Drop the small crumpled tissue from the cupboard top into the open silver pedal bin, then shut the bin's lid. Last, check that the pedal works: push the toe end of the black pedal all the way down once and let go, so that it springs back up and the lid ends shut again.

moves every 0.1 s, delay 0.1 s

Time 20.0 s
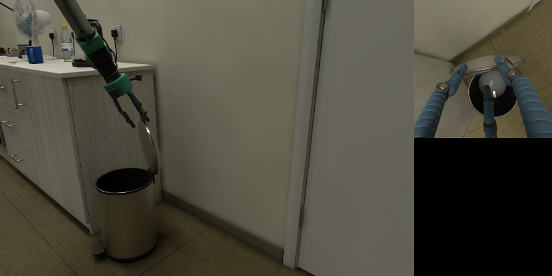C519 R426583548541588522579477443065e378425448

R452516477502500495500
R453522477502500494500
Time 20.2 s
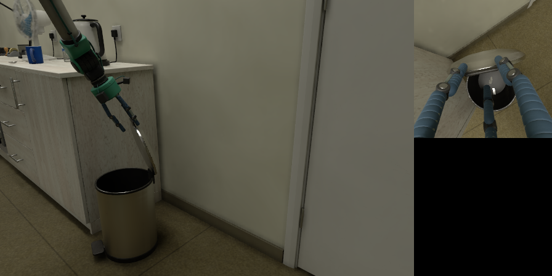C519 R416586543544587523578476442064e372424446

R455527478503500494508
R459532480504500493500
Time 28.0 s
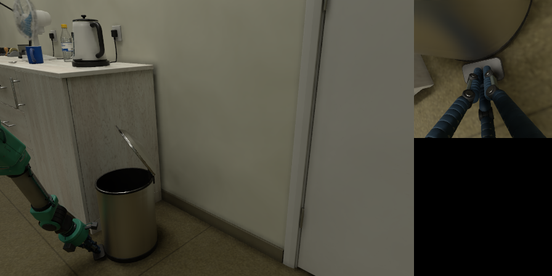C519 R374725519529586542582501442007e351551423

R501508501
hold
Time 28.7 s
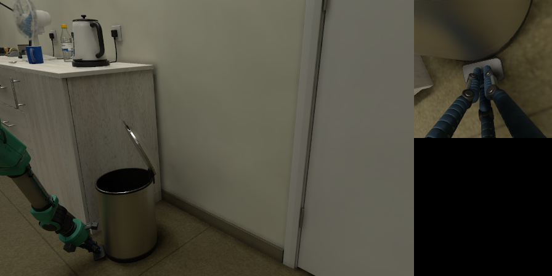C519 R374725519529586542582501442008e351551424

R492467497
R484466493500500500500e491451525
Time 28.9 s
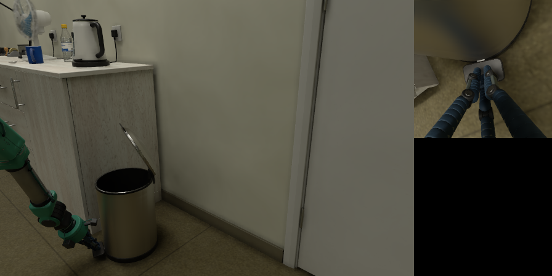C519 R374721519529586542582501442008e351545424

R478465489500500500540
R472462486500500500540
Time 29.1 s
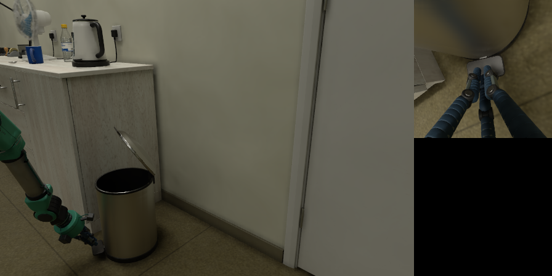C519 R371712518530585543582501442008e349536427

R468462483499500500540e478446522
R468461485499500500540
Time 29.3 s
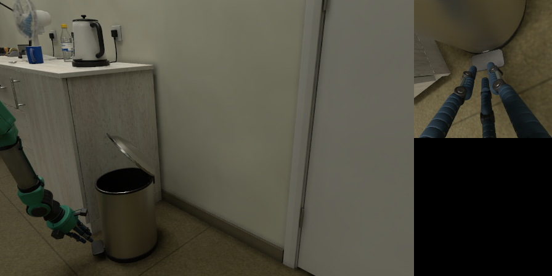C519 R365705515529585543582501442039e346526429

R473464487499500500540
R480472488499501500540
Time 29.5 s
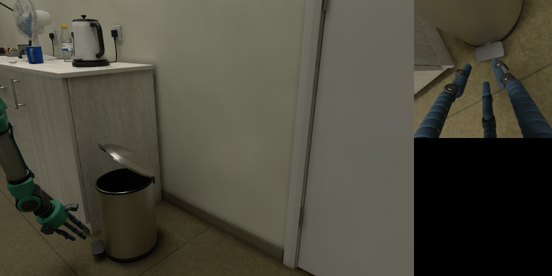C519 R359697512529585543582501443048e341514434

R486481493499501500540
R493491496499500500540
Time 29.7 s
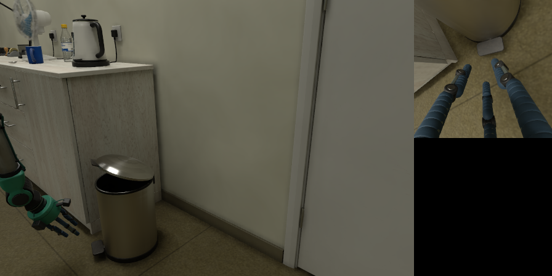C519 R354691509529585543582501442048e337507435

R498497498499500500540
R500500499500500500540
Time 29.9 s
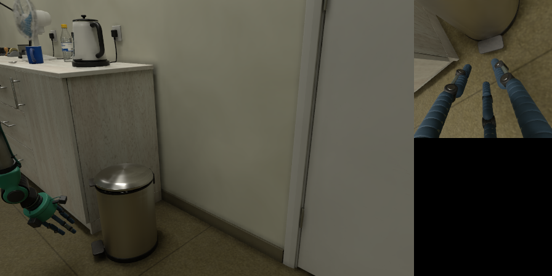C519 R353688509530585543582501442049e336504435

R500499501500500500540
R500500500500500500540
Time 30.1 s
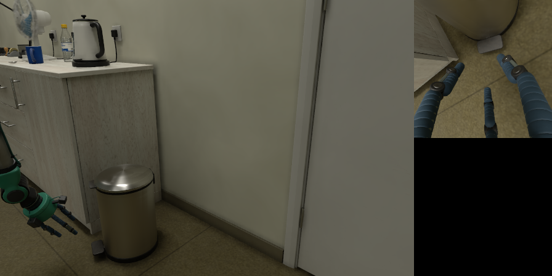C519 R353688508530586543582501442087e336504435

R500500500500500500532
hold
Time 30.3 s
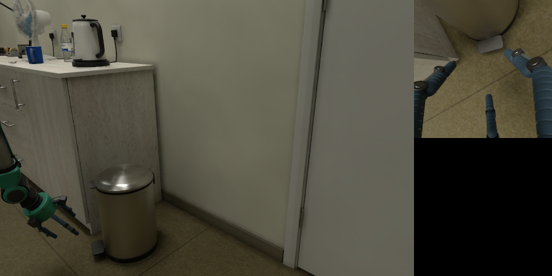C519 R353688509530586542582500442107e336504435

hold
hold
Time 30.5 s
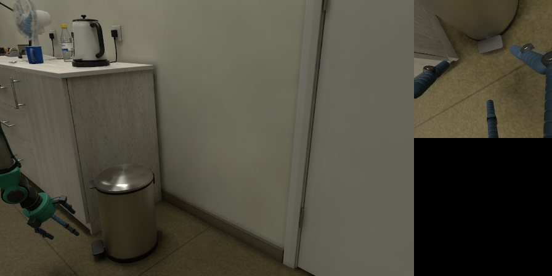C519 R353688508530586542582500442128e336504435

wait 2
R499499500
hold
R499499500
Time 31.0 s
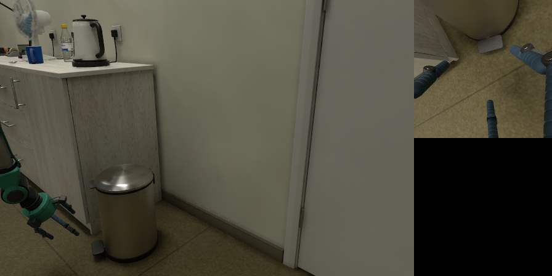C519 R352688508530586542582500442128e336504435

hold
hold
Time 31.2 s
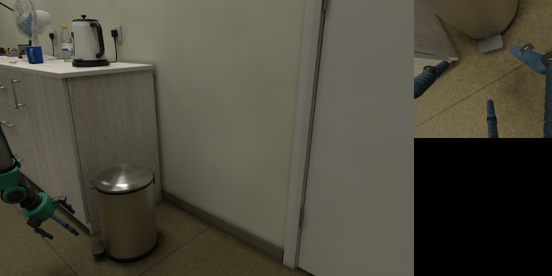C519 R352688508530586542582500442128e336504435

hold
hold
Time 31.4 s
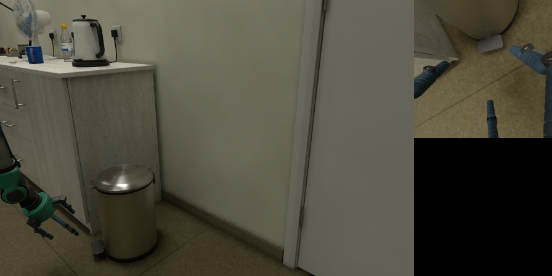C519 R352688508530586542582500442128e336504435

hold
hold
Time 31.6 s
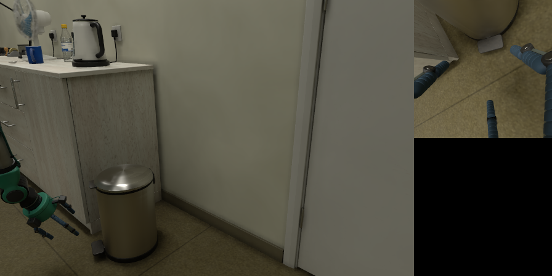C519 R352688508530586542582500442128e336504435

hold
hold
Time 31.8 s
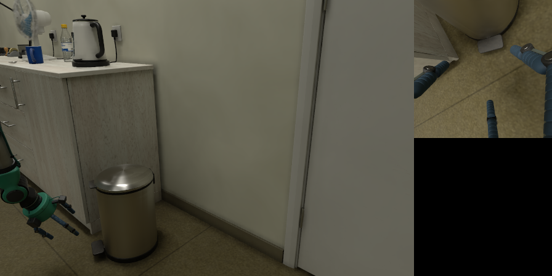C519 R352688508530586542582500442128e336504435

done
